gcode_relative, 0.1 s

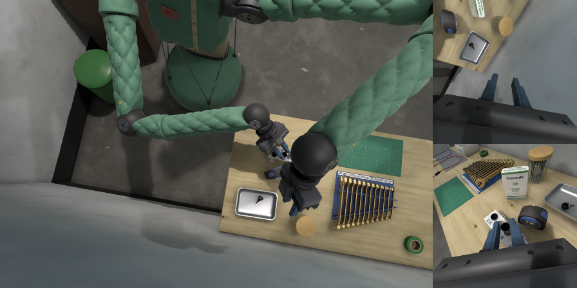R 544 495 82, 37 70 -61, 88 -47 0, 21. L 714 480 329, 55 14 -82, 72 42 55, 31. Camera 693 274 1002, -13 -4 -99, -24 97 0

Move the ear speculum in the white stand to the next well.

T1 G91 G1 X0.0 Y0.0 Z-7.4 A0.0 B0.0 C0.0 S17.5
T2 G91 G1 X0.0 Y0.1 Z0.0
